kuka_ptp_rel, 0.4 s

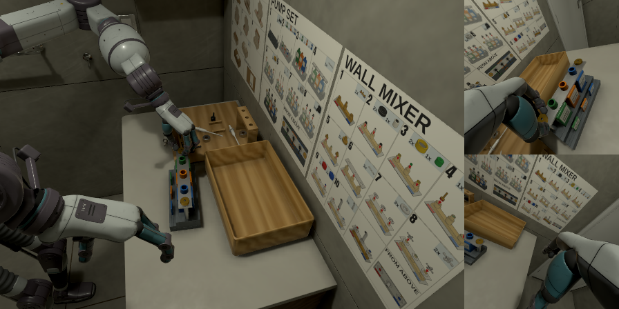R joints 62 61 -17 125 61 -99 38, 612 -354 1210, 1 0 -100, 100 0 1, 119, tips 21 -14 152, 30 130 154, 6 130 154. L joints 114 51 -107 114 62 -49 47, 689 125 1027, -1 0 -100, -88 47 1, 19, tips 23 -38 153, 33 -77 155, 9 -78 155. Torso joints 514. Camera 765 -637 1711, 10 72 -69, 99 -11 2

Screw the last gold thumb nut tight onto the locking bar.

L: PTP_REL {A1 -3.10, A2 -6.74, A3 3.82, A4 1.95, A5 -10.26, A6 -28.27, A7 41.58}
L: GRIP(22.4)
L: SET_thumb({thumb_x 0.2, thumb_y 3.3, thumb_z 0.7})
L: SET_index({index_x 0.3, index_y -3.6, index_z 0.5})
L: SET_middle({middle_x 0.0, middle_y -4.1, middle_z 0.5})
